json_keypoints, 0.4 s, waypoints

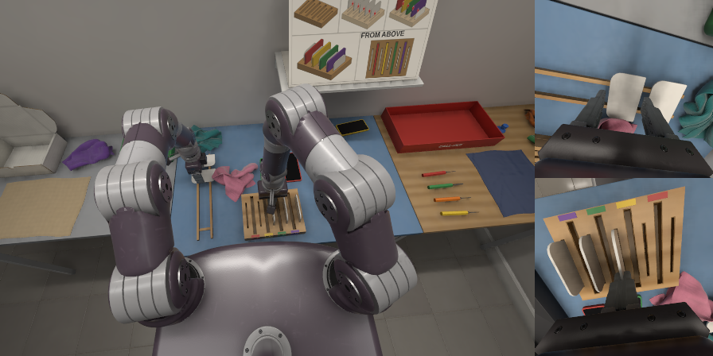R 365 -37 874, 1 1 -100, -7 100 0, 3. L 516 245 844, 0 0 -100, 100 10 0, 63. Base. Head -3 60. Camera 10 -2 1668, 49 -3 -87, -5 -100 0
{"right": {"points": [364.2, -37.6, 994.5, 365.9, -48.4, 874.4, 364.4, -25.6, 874.5]}, "left": {"points": [515.3, 244.9, 964.0, 556.9, 249.1, 844.1, 474.4, 241.2, 843.9]}, "base": [0.0, 0.0, 0.000], "head": [-0.051, 1.051]}

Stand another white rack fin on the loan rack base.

{"right": {"points": [363.9, -37.9, 986.2, 365.6, -47.3, 866.1, 364.2, -27.3, 866.2]}, "left": {"points": [515.2, 244.8, 964.1, 556.8, 249.0, 844.2, 474.3, 241.1, 844.0]}, "head": [-0.053, 1.048]}
